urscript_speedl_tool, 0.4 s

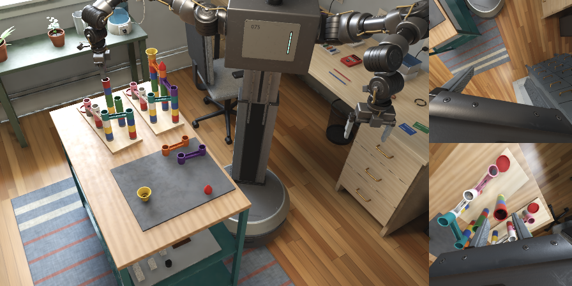R -486 1097 1536, 0 100 0, -13 0 99, 48. L 527 892 934, 0 100 -1, 99 0 -11, 110. Base. Camera 1368, 2 71 70, 100 -3 0

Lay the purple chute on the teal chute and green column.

speedl(in_tool([-0.007, -0.013, -0.018, 0.00, 0.00, 0.00]), a=5) # right
rq_move(144) # right
speedl(in_tool([0.000, 0.000, 0.000, 0.00, 0.00, 0.00]), a=5) # left
rq_move(0) # left
set_base([0.000, 0.000, 0.000])
